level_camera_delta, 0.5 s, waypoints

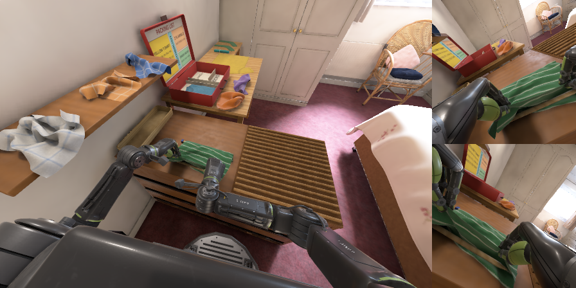R -23 578 343, -5 88 47, 27 -44 86, 0, tips 14 42 125, 21 51 126, 4 49 126, -12 47 122, -27 49 110. L -178 546 392, 25 95 16, -30 24 -92, 0, tips 14 -41 125, 22 -51 126, 4 -50 125, -13 -47 122, -27 -49 109. Base. Head 12 50. Camera 1314, 0 77 64, 100 0 0

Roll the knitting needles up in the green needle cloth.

R503479511496500501500t503519492i500489495m501494497r500500500l500500500 L505490513504500498500t502483494i498511496m500504498r500499500 B500500500 E499500
